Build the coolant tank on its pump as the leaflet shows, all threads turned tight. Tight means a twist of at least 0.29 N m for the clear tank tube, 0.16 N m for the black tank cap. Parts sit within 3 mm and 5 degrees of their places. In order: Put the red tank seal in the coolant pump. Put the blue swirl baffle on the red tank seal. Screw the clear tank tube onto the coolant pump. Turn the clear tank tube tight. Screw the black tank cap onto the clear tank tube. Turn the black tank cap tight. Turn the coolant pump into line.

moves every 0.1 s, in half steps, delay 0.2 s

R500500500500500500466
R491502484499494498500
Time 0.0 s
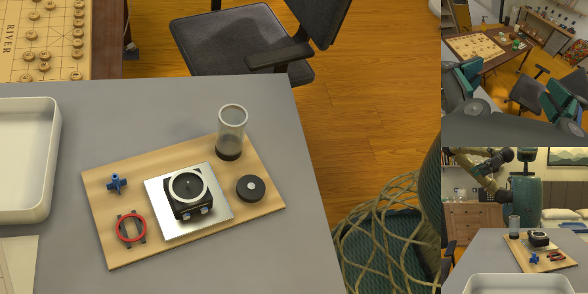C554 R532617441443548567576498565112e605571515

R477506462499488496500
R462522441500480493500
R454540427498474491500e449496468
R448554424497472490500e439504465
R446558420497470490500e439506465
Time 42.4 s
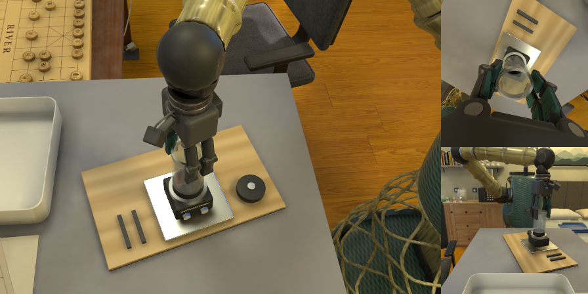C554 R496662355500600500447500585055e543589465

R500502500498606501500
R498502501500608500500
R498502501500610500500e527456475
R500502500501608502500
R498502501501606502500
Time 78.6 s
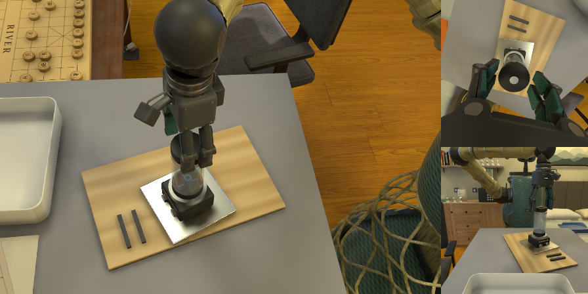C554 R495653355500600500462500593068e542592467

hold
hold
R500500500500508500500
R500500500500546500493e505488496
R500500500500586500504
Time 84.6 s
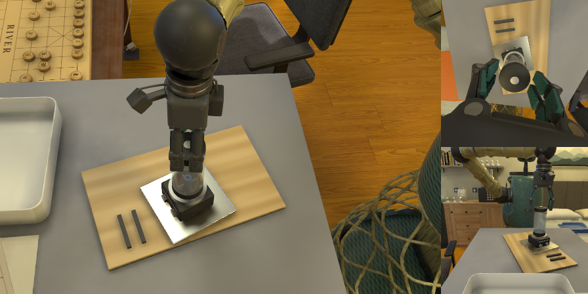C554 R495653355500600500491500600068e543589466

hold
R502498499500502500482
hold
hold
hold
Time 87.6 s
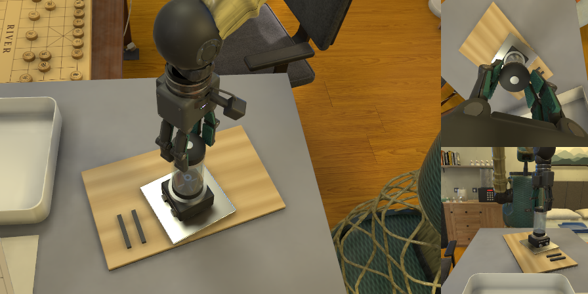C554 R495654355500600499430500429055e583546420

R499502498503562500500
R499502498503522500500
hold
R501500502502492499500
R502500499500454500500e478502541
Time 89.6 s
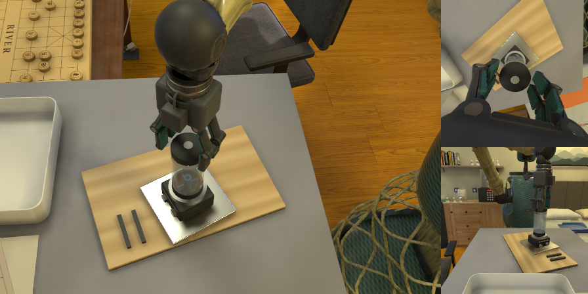C554 R495654355499600500592501460067e560565452

R500500500499392498500e465548531
R502500499500392500500
R502502499500392500500e469546523
R502500499502394499500
R500500500500394500500e470546517
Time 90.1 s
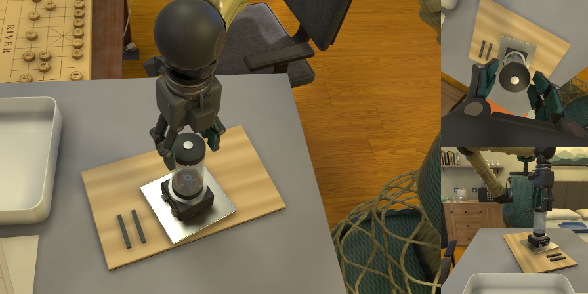C554 R495653355500600500581500559067e551578461

R502500499500392500500
R500502500500390500500e475544513
R500500497500400500500
R502500499500438500500
hold
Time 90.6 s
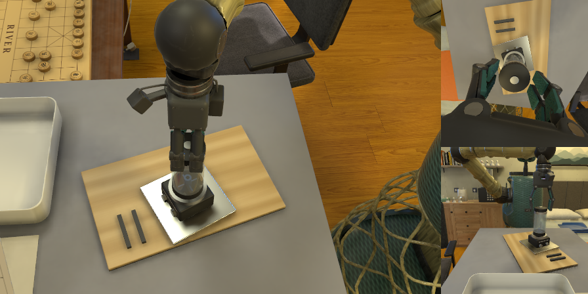C554 R495653355500600500501500600067e543590466

hold
R499500498502500499483
hold
R502500499
hold
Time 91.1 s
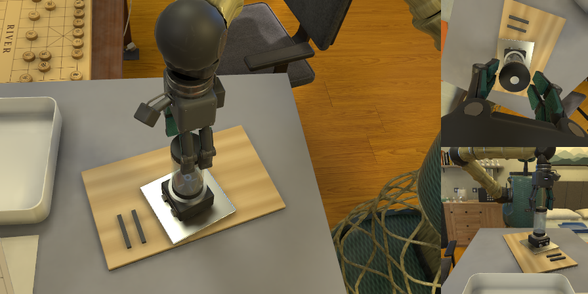C554 R495653355500600500464500593067e542592467

hold
R502500499500500500493
R502500499500500500504
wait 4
R502500499500546500500e506490498
R502500499498592501500
R502500499498608501500e522462489
R502500499500608500500
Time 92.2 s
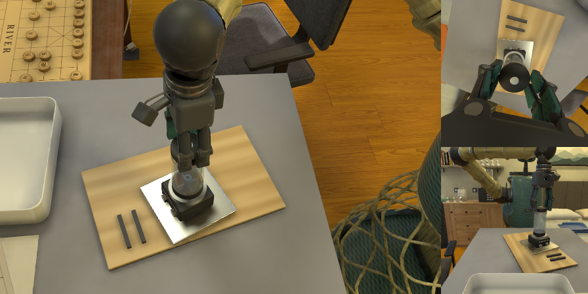C554 R495653355500600500468500595056e542591466

R502500499500608500500e524460485
R502500499498608501500
R500500497498608501500
R500500497500608500500e529456476
R500500497501608502500
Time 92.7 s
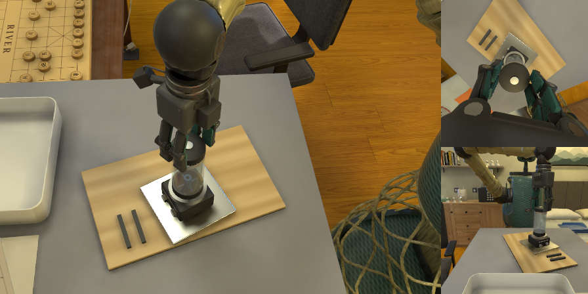C554 R495654355500600500572500569056e549580462

R500500497501608502500e535454469
R499500498501608502500
R499500498500608503500
R499500498500608503500e538454457
R498500497501608502500
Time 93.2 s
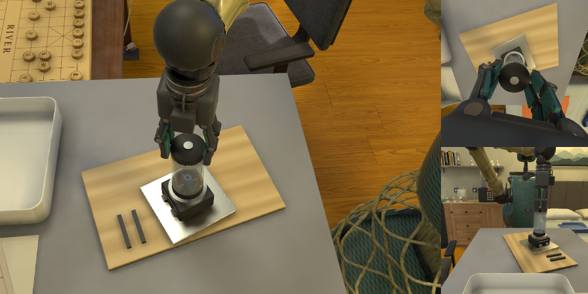C554 R495654355501600500599499484056e558568454

R498500497501608502500
R498500497501608502500e544458442
R497500500501608502500
R497500500501608502500
R497500500501608502500e546466428
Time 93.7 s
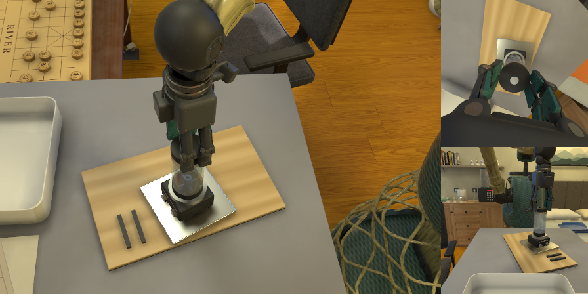C554 R495654355501600500527499404056e569555441

R497500500501606502500
R497500500503594500500
R497500500503580500500e534484435
R497500500503574500500
R497500500503574500500
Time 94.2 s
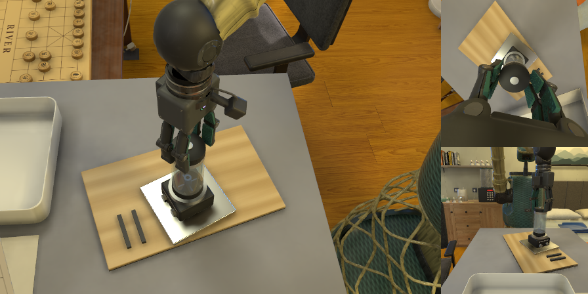C554 R495654355500600499441500419056e582547422

R499500498501576502500e532492436
R500500500501572502500
R500502500500546500500
hold
hold
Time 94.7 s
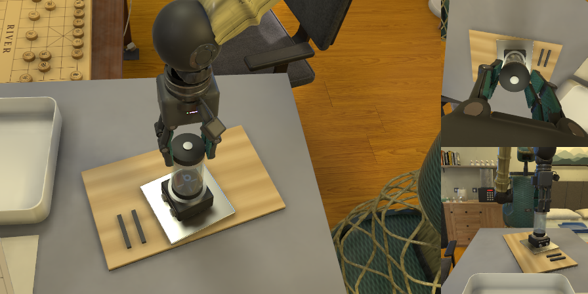C554 R494654355500600500402500482056e590544407

R500502500500504500523
hold
hold
R500500500500500500500
hold
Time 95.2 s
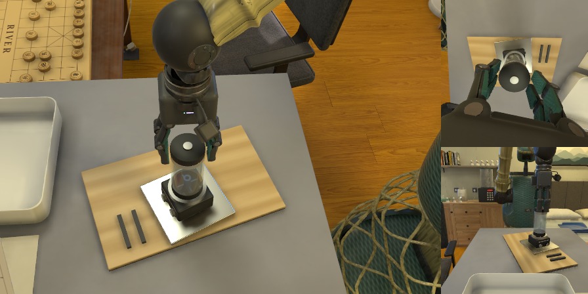C554 R494654355500600500401500489072e591544405

hold
Re498500507
Re485500531
Re475504553
Re469508563
Re465510563
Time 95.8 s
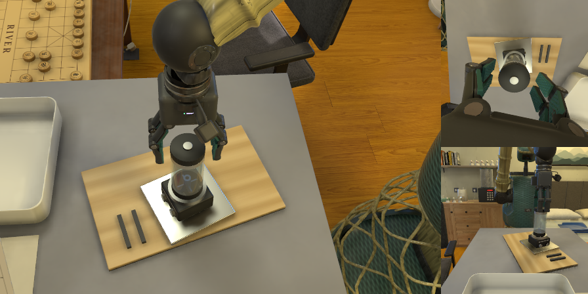C554 R494654355500600500401500489079e589545408

Re465512563
Re464516562
Re464520562
Re464524559
R500500500e463526557
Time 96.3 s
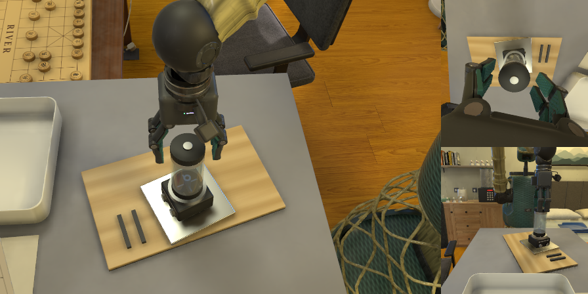C554 R495654355500600500401500489079e580548424

Re460530557
Re460532557
Re460536554
R499500498e461538551
R500500500501494502523e463540547
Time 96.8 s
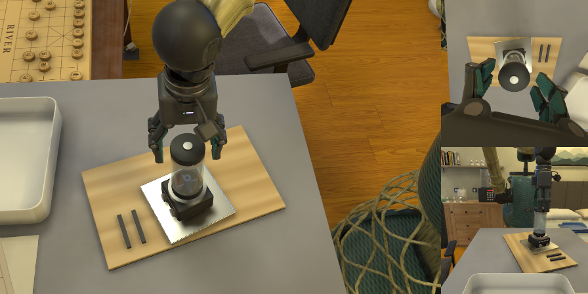C554 R495654355500600500401500489079e570555440

R500498500504464505500e470532537
R501496502506436505500
R502496499506426505500e484520522
R502496499506424505500
R500498503508424507500e486520525
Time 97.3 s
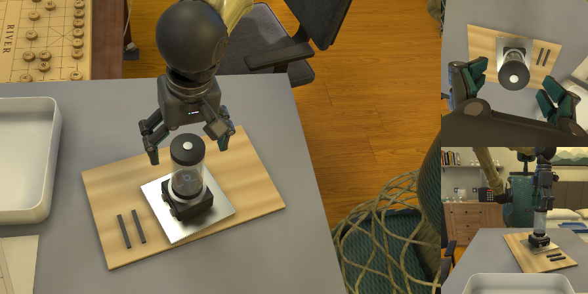C554 R494654355497600502407498464102e561564451

R502498503507424510500
R506498501507424512500e494516532
R506500501506426515500
R504508502505430521500e503512540
R507510502503436528500e507512550
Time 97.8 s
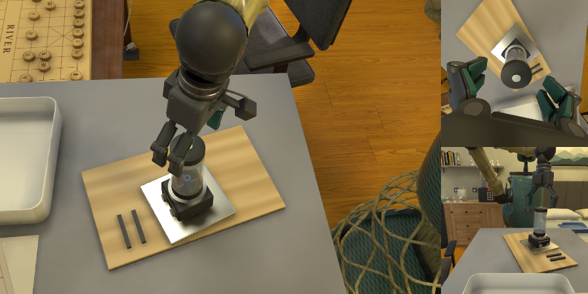C554 R495653356487599503455497411102e558569458

R510514503501442532500e512510556
R510516503498446534500e516510558
R510522503495448536500e518512561
R510528503493454540500e518516561
R510538503491460542500e504534562
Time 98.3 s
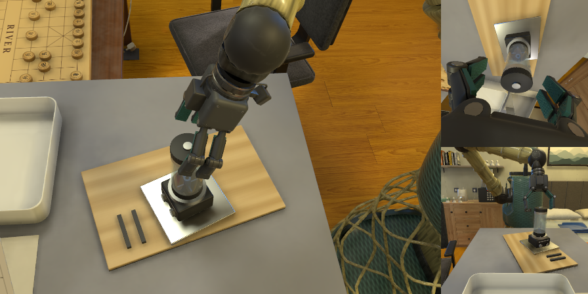C554 R497656356462592490515496401102e560572471

R508550501490468540500e487550557
R503562500486482535500e474554539
R499572498485492531500e461562524
R496574495485498526500
R495572496485500521500
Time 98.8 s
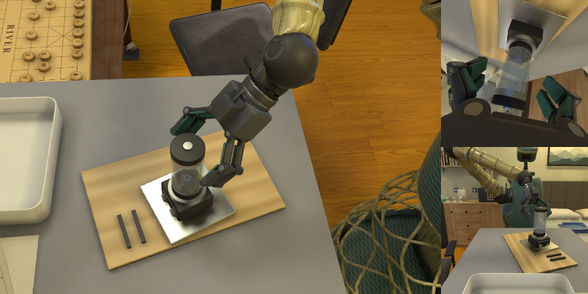C554 R499666357441574469547500412102e559582485

R493558498491502514500
R492542496
R492536493
R491534494
R493520498
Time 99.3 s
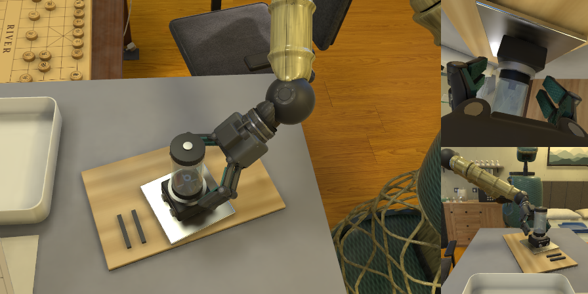C554 R497685356428558461548500413102e548598487

hold
hold
R502500499
hold
hold
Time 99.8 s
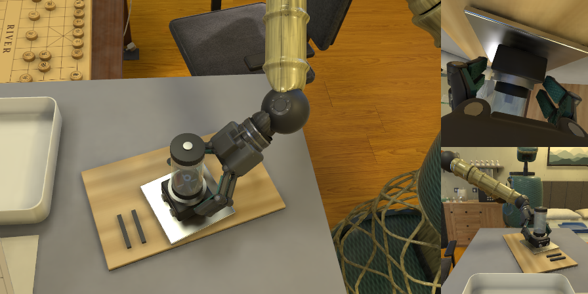C554 R496689356428558461548500412102e545601486

R499504498498496501500
R498510497500496500460
R498510497500498500460
R500502497500498500460
R502498499500500500468
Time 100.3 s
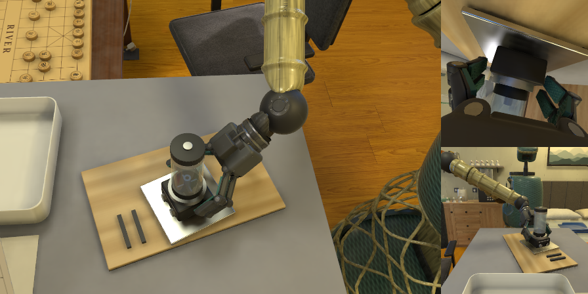C554 R496690355429557459550500413102e545602486

hold
hold
R500498497500498500500
R500496497500492500500
R503494498500482500500
R503494498500470500500
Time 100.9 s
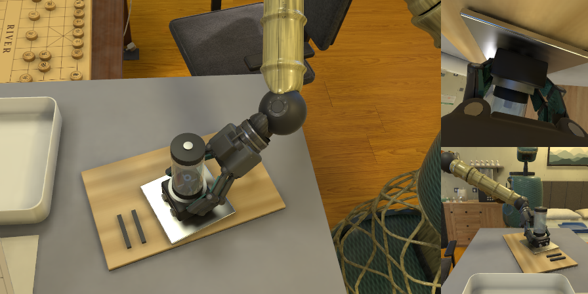C554 R495691355429558459550500413076e545602486

R506494501501464502500
R507496502501462502500
R507496502501462502500
R507496502501460502500
R507496502503460500500
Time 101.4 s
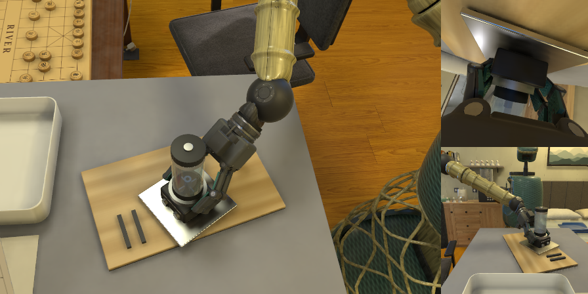C554 R495691355438557446566499424076e548604494

R505498504503460500500
R504498502503460500500
R503498500503460500500
R503498500503458500500
R503498498501458502500
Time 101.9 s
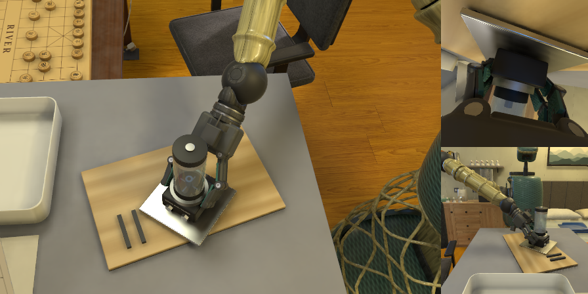C554 R496691355461557428588499452076e553599497

R503500498501460502500e504440435
R502500499501460502500
R500500500501460502500
R500500500502460503500e491462424
R500500503502460503500e491462417
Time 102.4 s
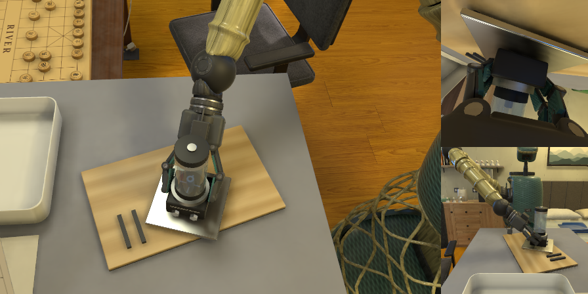C554 R496690356485557419598499481076e555584483

R498500504502458503500e487470415
R498500501502458503500e485478416
R499500498502460503500e484484417
R499502498502462503500e482490419
R499504498502468503500e484496432
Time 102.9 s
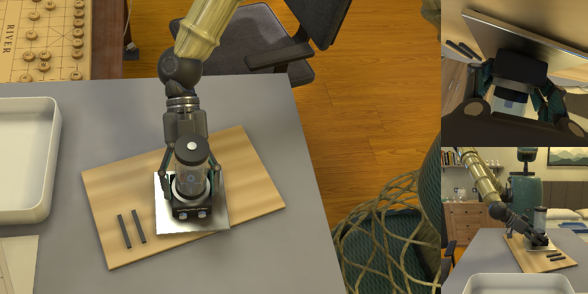C554 R496690356516556419598499518076e552577464

R500506497501474504500e488502450
hold
R502506499500484503500
hold
hold
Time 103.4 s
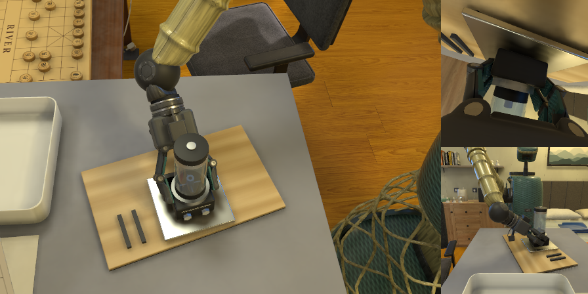C554 R496690356530557424593499536077e550575450

R502502499500494503500
R502500499500498503525
R502498499
R499498498500498500500
R499500498
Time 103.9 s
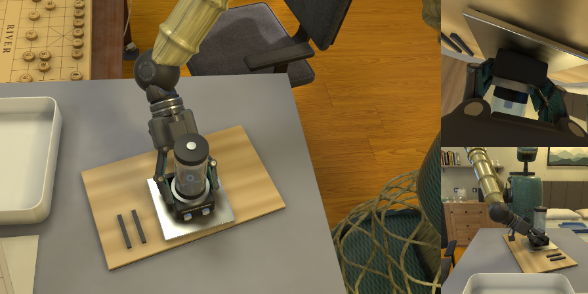C554 R496690356531557424593500537077e550575450

R500498503
R492482523
R483466545
R480458557e527472503
R482454556501502502510e531466495
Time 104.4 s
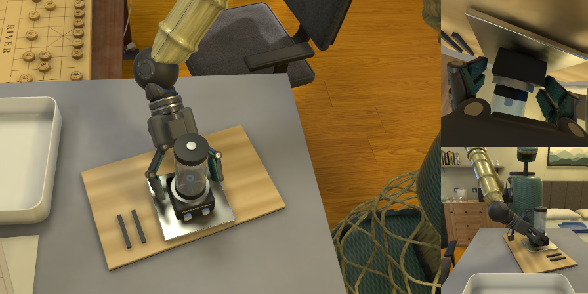C554 R495689357531557424593500537102e551574451

R489450553506506501500e541460505
R496444555508512501500
R507438557512522503500
R516432555517528503500
R520428555520530503500e601424492
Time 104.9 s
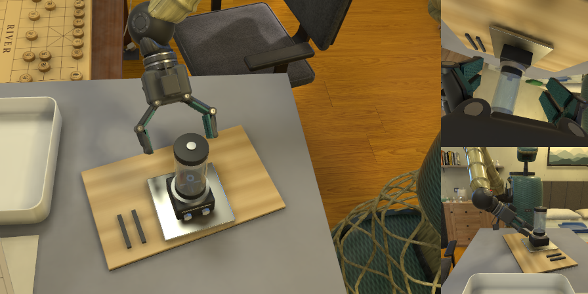C554 R491676373526560424595500532112e561564453

R519430553520528503500
R516440548517526503500
R513452538514522502500
R507472520508512501500
R502492506
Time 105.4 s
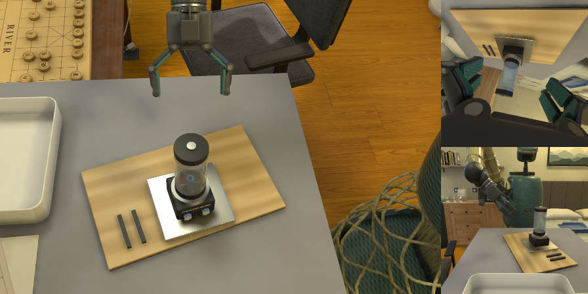C554 R495658388504572430600500505112e587546451

hold
hold
hold
hold
hold
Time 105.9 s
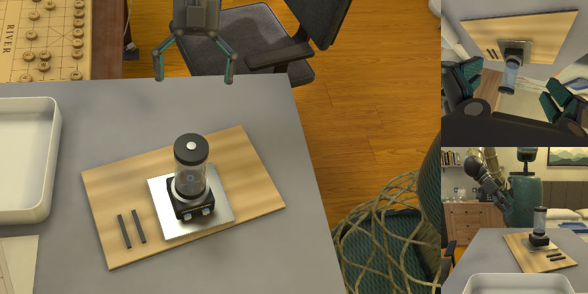C554 R496654391500574433600500500112e593542448

R500498497
hold
hold
hold
hold
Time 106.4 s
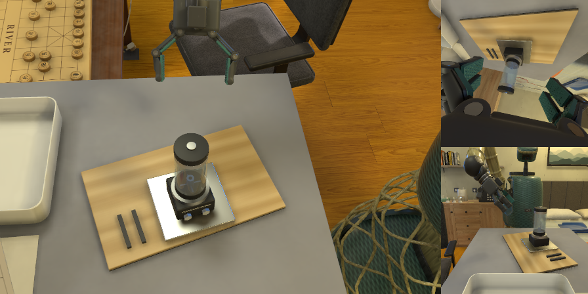C554 R496654391500574433600500500112e593542448

hold
hold
hold
hold
hold
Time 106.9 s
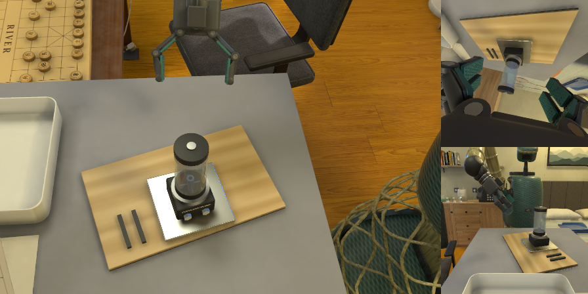C554 R496654391500574433600500500112e593542448

hold
hold
hold
hold
hold
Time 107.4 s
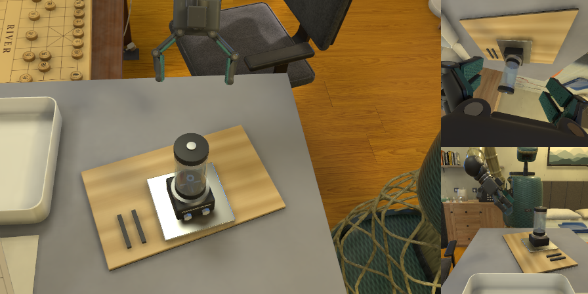C554 R496654391500574433600500500112e593542448

done
